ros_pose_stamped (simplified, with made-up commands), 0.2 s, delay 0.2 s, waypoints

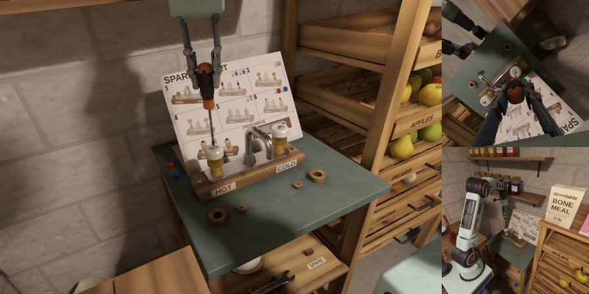R 531 168 308, 0 1 -100, 51 86 1, 31. Base. Camera 24 357 474, 78 -32 -54, -43 -90 -8
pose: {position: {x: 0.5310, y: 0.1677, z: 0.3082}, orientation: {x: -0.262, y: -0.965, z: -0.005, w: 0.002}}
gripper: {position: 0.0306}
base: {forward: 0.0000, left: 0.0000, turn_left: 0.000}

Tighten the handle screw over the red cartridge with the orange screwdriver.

pose: {position: {x: 0.5310, y: 0.1677, z: 0.3002}, orientation: {x: -0.263, y: -0.965, z: -0.005, w: 0.001}}
gripper: {position: 0.0002}
base: {forward: -0.0001, left: -0.0001, turn_left: 0.000}
